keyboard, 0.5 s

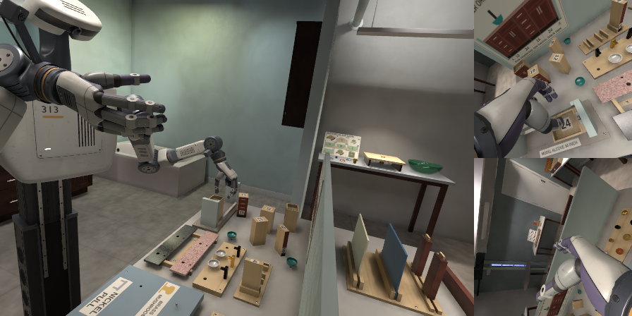R -147 13 440, 88 -12 46, 46 43 -78, 96, tips 15 -12 123, 21 106 124, 4 106 125, -13 107 122, -28 104 102. L -13 419 1038, -15 99 -3, -96 -13 26, 43, tips 15 -18 124, 24 -76 126, 6 -75 126, -10 -40 66, -22 -39 59. Base. Camera 579, 3 24 97, 99 -11 0

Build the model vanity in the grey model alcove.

L> d97 r4 s68 i16 q11 l5 x16 thumb 1 -4 -1 index -1 5 -1 middle 0 4 -1 little 0 0 -1
